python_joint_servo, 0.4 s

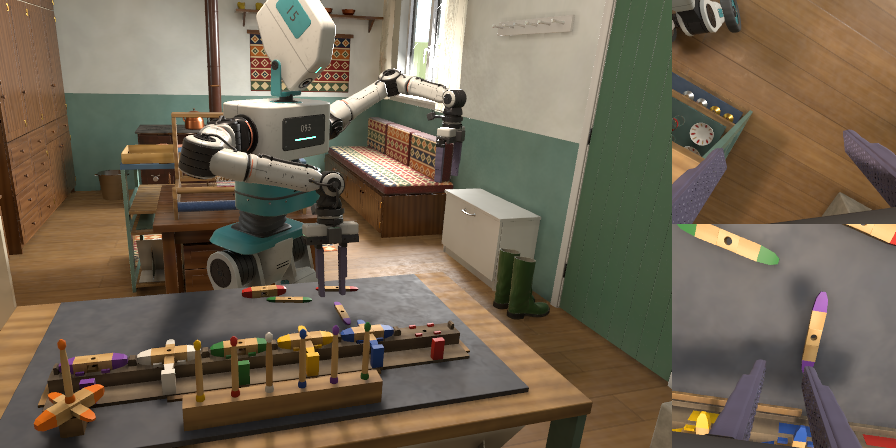R joints 93 55 -106 109 75 -77 96, 473 -292 92, 16 -13 -98, 63 78 0, 40. L joints -30 122 28 95 117 -82 19, 440 419 259, 0 0 -100, 0 100 0, 128. Torso joints 368. Base. Camera 1126 -1214 630, -55 78 -31, 81 58 3
right.servo_j([1.618, 0.957, -1.848, 1.899, 1.306, -1.352, 1.668])
right.gripper.move(0.040)
left.servo_j([-0.529, 2.130, 0.486, 1.661, 2.038, -1.425, 0.333])
left.gripper.move(0.128)
torso.move(0.368)
base.move(0.000, 0.000, 0.000)

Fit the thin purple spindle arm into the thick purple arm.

right.servo_j([1.561, 0.814, -1.861, 1.913, 1.256, -1.341, 1.837])
left.servo_j([-0.527, 2.130, 0.486, 1.661, 2.039, -1.426, 0.334])
